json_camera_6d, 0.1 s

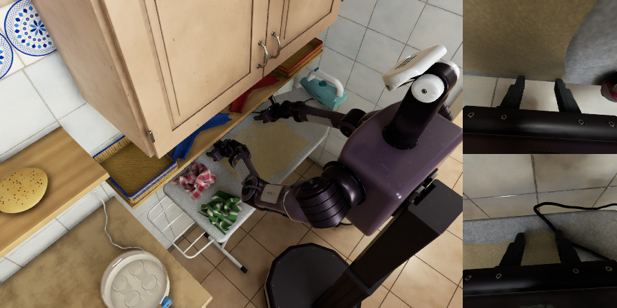R 146 -200 1670, -51 2 86, 68 -60 42, 46. L -89 -15 1542, -51 2 86, -68 60 -42, 46. Base. Camera 2140, -2 -58 -81
{"right": {"position": [0.146, -0.200, 1.670], "rotation": [-0.529, -0.797, -0.291, 0.680, -0.603, 0.417], "gripper": 0.046}, "left": {"position": [-0.089, -0.015, 1.542], "rotation": [0.526, 0.800, 0.287, -0.683, 0.599, -0.419], "gripper": 0.046}, "base": [0.000, 0.000, 0.000]}

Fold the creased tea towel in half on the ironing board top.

{"right": {"position": [0.146, -0.199, 1.671], "rotation": [-0.530, -0.798, -0.288, 0.680, -0.602, 0.419], "gripper": 0.046}, "left": {"position": [-0.090, -0.015, 1.543], "rotation": [0.527, 0.800, 0.286, -0.682, 0.599, -0.419], "gripper": 0.046}, "base": [0.000, 0.000, 0.000]}
